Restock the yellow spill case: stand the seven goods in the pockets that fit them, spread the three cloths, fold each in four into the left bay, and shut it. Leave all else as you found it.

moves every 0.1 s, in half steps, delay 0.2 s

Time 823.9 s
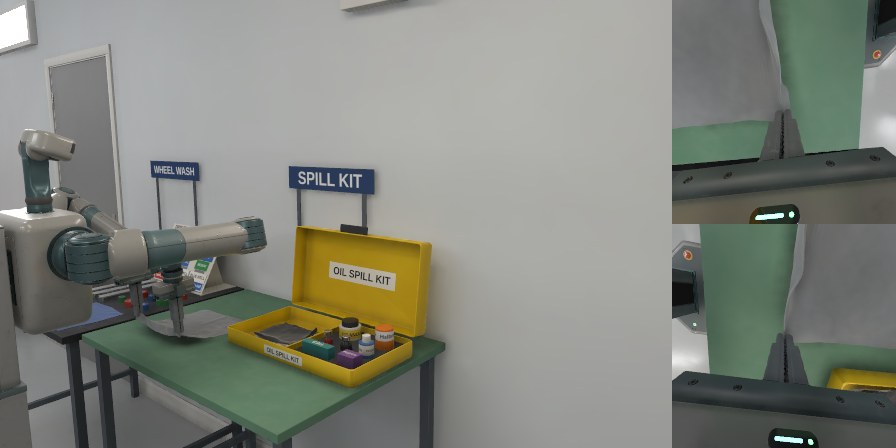C509 R367661689504600504567495574002e435572644 L319661733503600503433505426002e245560762

R463540456 L463540456495500504500
R472532467 L474530468
R484526478499500502500 L484526478
R492522487 L492520487
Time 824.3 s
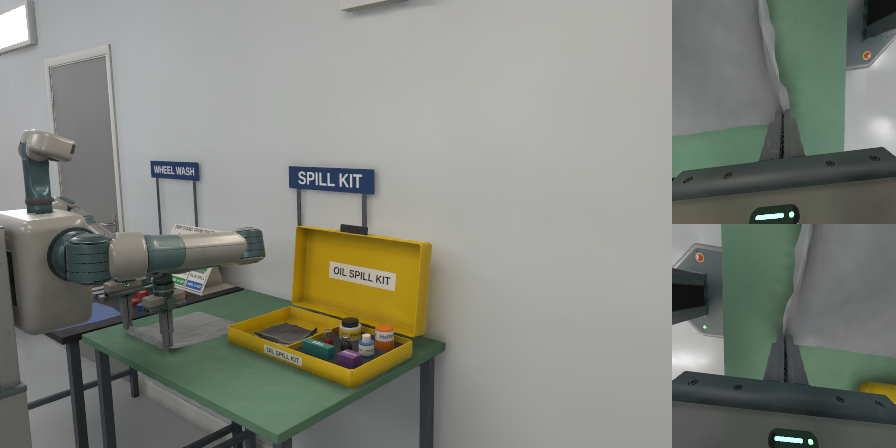C509 R360670681501600501567499574002e434580645 L312669725501600501433501426002e244568762

R498516493 L496516492
R498510496 L499510494
R500508497
L500504497
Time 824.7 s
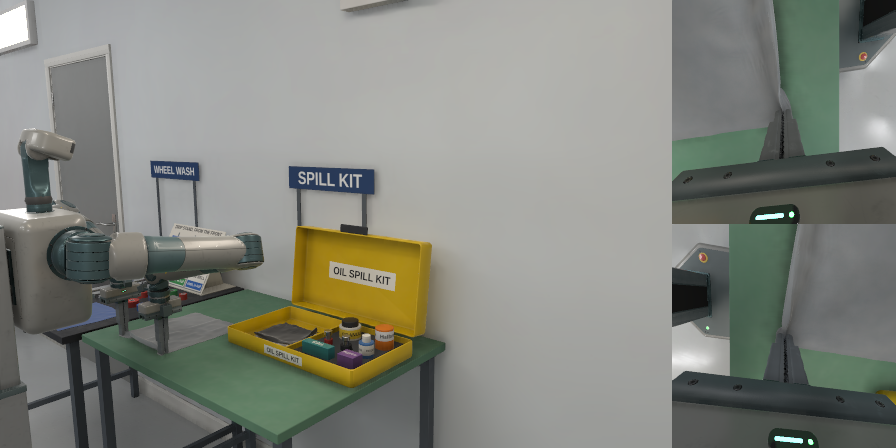C509 R358674678500600500567500574002e433583646 L310674722500600500433500426002e244571762

hold
hold
R494508491499500502512 L495504494500500500512
R491508486500500500522 L491504488500500500522
R487506483 L487504483
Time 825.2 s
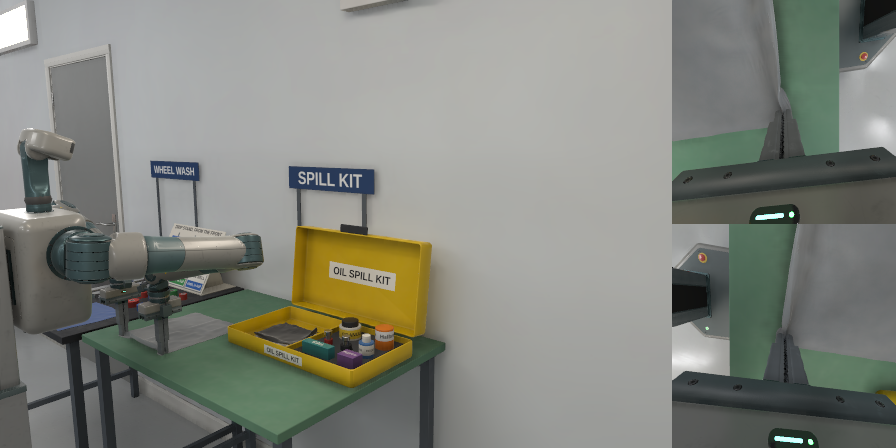C509 R358674678500600500567500574002e433583646 L310674722500600500433500426002e244571762

R487506483500500500510 L487504483499500502510
R487506483 L487504483
R489506484497500500508 L486504485500500500508
R489506484 L486504485
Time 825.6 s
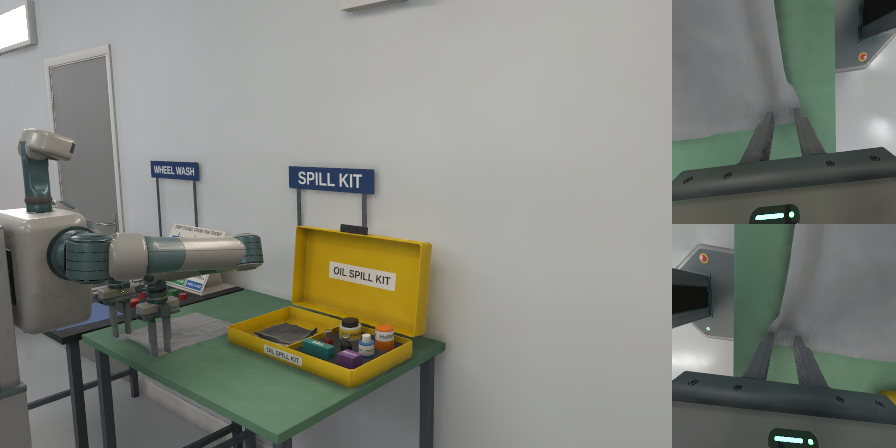C509 R357674677500600501567499574034e432584646 L308674720500600500433500426034e243572762

R491506486 L489504487
R494506488500500500500 L492504491
L495504494
L496504495
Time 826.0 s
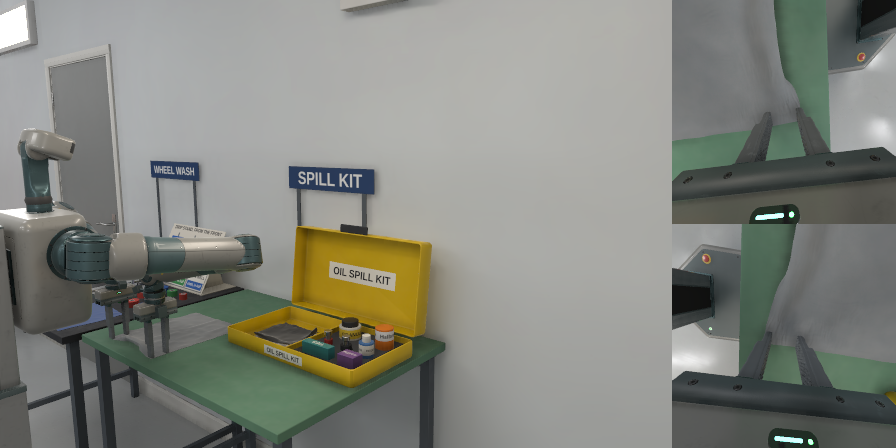C509 R355674675500600500567500574041e432585647 L307674719501600500433501426041e242573762

hold
R499506494
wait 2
R499500494 L498496496
R501490496500498500497 L498486499500500503497
R503472500e502476501 L503468502
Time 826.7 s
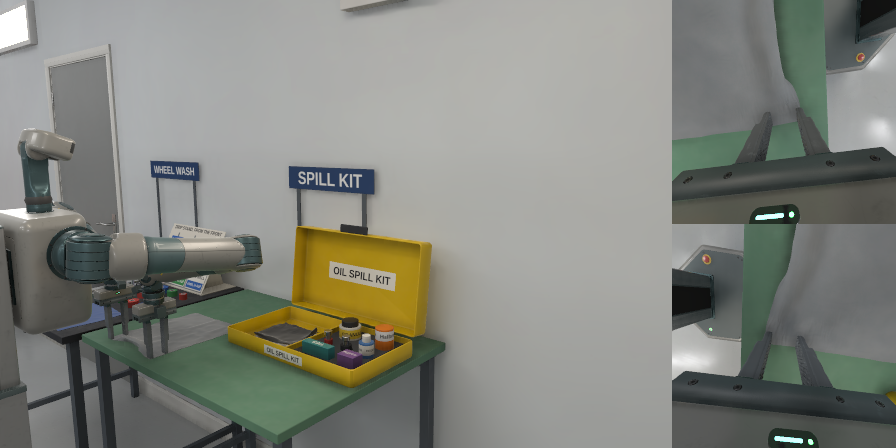C509 R355674675500600500567500574041e432585647 L306674718501600500433500426041e242573762

R508454509e504456501 L510452507
R521448525500500500500e508454496 L526448522500500500500
R538454546e514458488 L543454539
R555466568e512466487 L565464560
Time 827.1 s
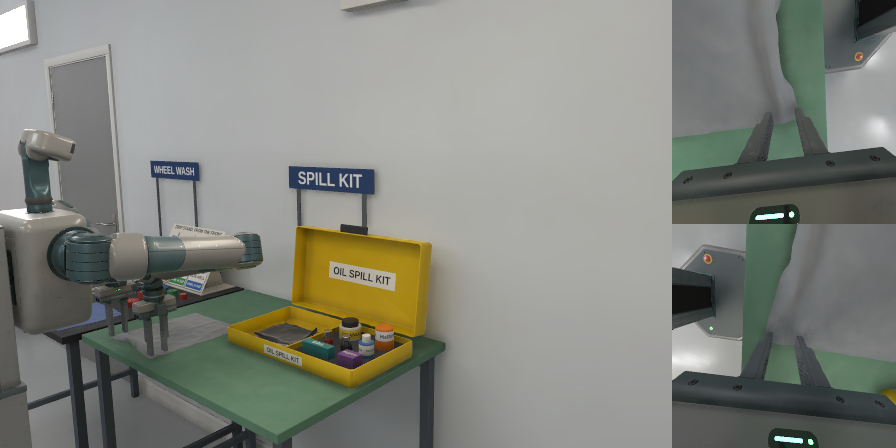C509 R355671675500600500567500575038e432582647 L307670719499600500433500426038e242570762

R566472583500500500503 L578472573500500500503
R571476589 L585476577e555472506
R568476590 L583478576
R561480579 L572478568
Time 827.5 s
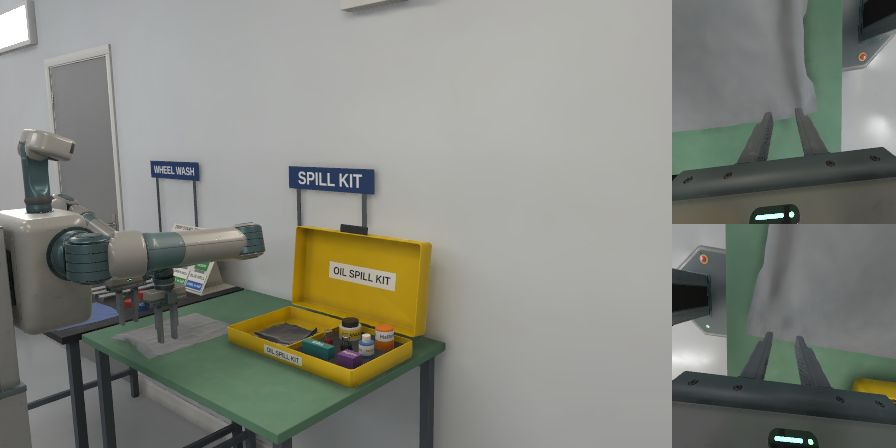C509 R363664684500600500567500574041e434575645 L315664727500600500433500426040e245565762

R551482565 L560480557
R538488546 L545486540
R525490531 L530490527
R514494515
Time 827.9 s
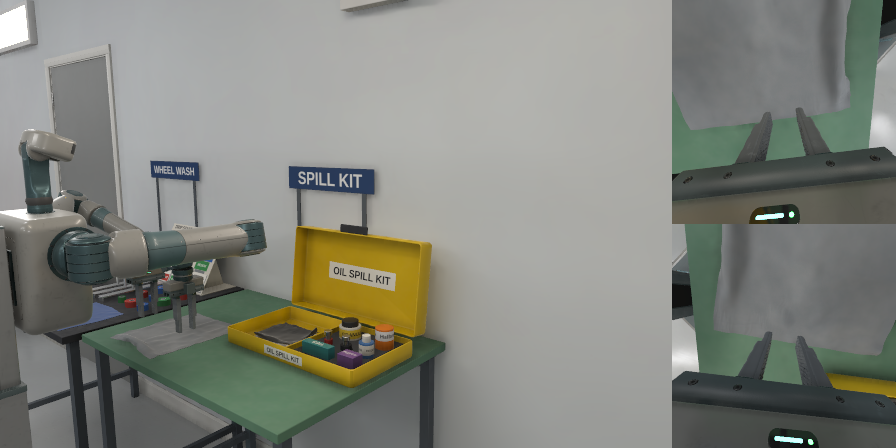C509 R373661698500600499567501575041e435573644 L328661739499600500433499426041e253561763

L506496505
hold
hold
hold
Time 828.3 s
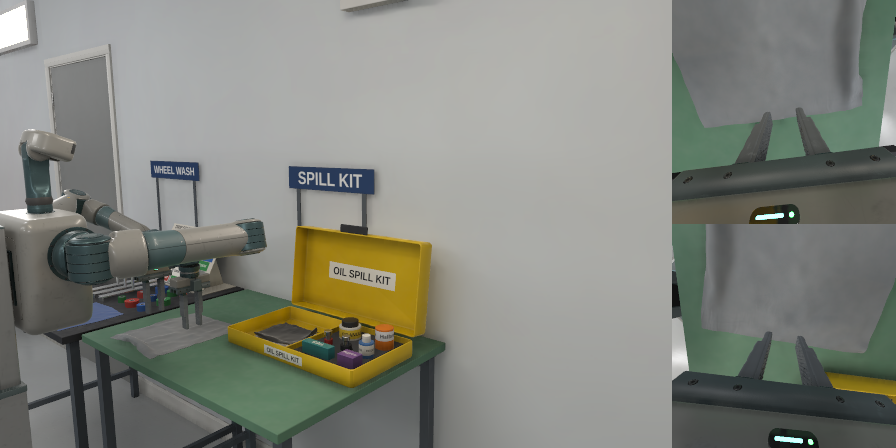C509 R376660702500600500567500575041e435572644 L332660743500600500433500426041e255561763

R500506497 L500506497
R499514494 L497514498
R500530493 L494530498
R500542490500502500500 L493542500
R501552488 L493550500e510522503
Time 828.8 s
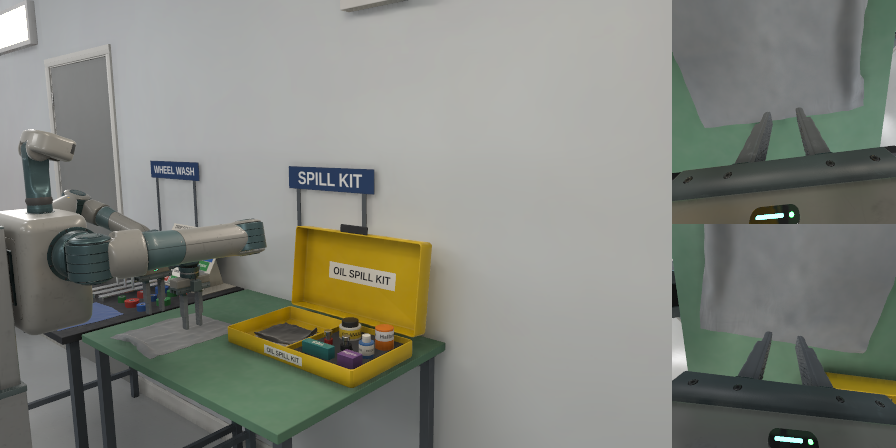C509 R376661702500600500567500575041e435573644 L332660743500600500433500426041e255562763

R503552490 L493550500
R502542491 L496542499
R502532494 L497530498
R501522496 L498522499
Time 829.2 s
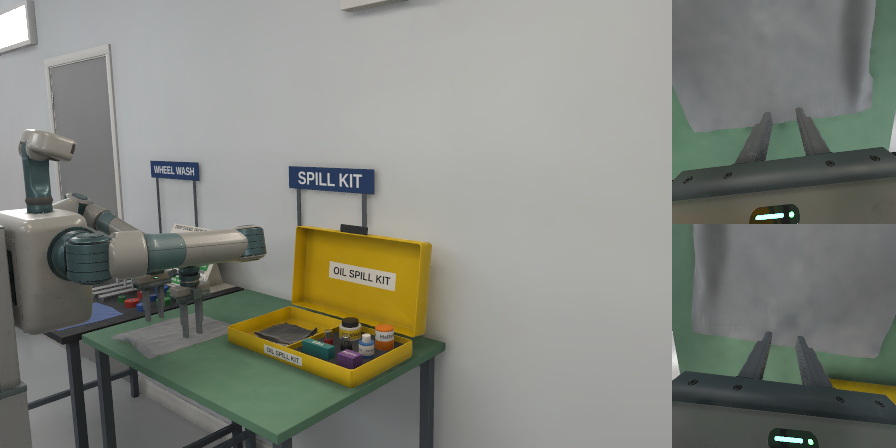C509 R377668701500600500567500574041e435578644 L331668743500600500433500426041e256565763

R500518497 L498516499
R500514497 L501514498
R500512497 L500510497
R500508497500500500497 L500506497500500500497
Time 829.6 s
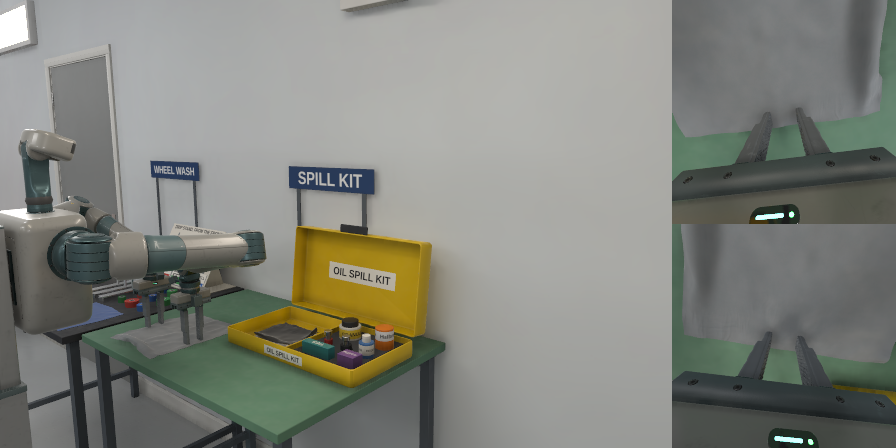C509 R377673701500600500567500574041e435581644 L330673743500600500433500426041e257568764

hold
hold
hold
hold
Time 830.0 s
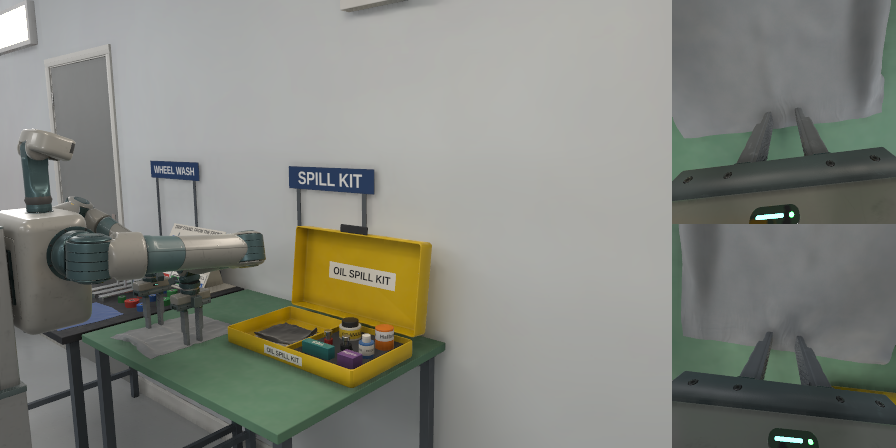C509 R377674701500600500567500574039e434581644 L330674743500600500433500426038e257568764

hold
R500508497500500500496 L500504497500502500496
hold
hold
L500504497500500500500
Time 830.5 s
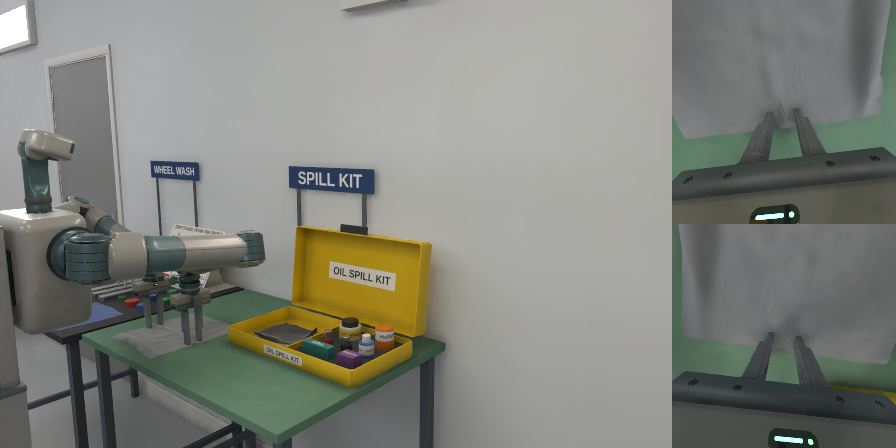C509 R377674701500600500567500574035e434581644 L330674743500600500433500426034e257568764

R500508497502500501493 L500504497500500500493
hold
hold
hold
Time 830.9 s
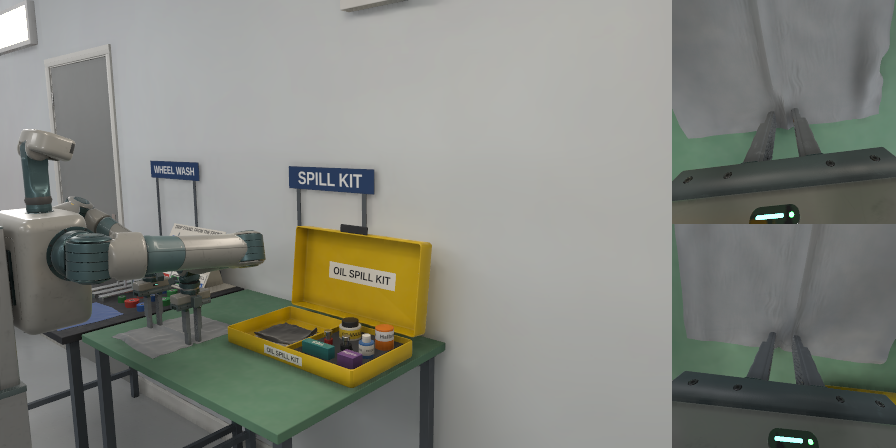C509 R377674701500600500567500574028e434581644 L330674743500600500433500426028e257568764

R500508497500500500494 L500504497500500500494
hold
hold
hold
